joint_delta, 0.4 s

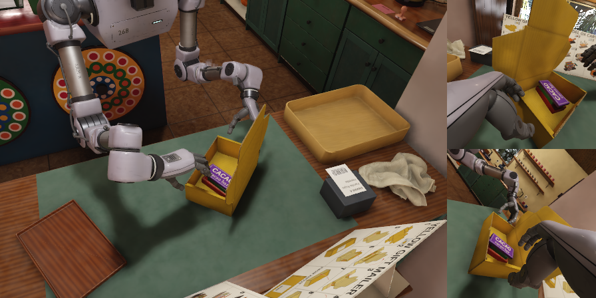R joints 29 9 99 70 -103 -67, 543 -141 152, 19 35 -92, -9 94 34, 57, tips 15 11 124, 24 83 126, 5 83 126, -14 83 121, -36 83 110. L joints -6 -3 126 30 -76 27, 449 126 83, 5 -73 -68, -99 -11 5, 57, tips 15 -11 124, 24 -85 125, 5 -82 126, -14 -83 122, -36 -83 109. Torso joints 491. Base. Camera 1038 -478 888, -51 47 -72, 63 77 5

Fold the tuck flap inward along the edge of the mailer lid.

R466436524357470460501t500500500i500500500m500501500r500500500l500501500 L499497496496492504498t499500501i499515499m500490501r500500500l500500499
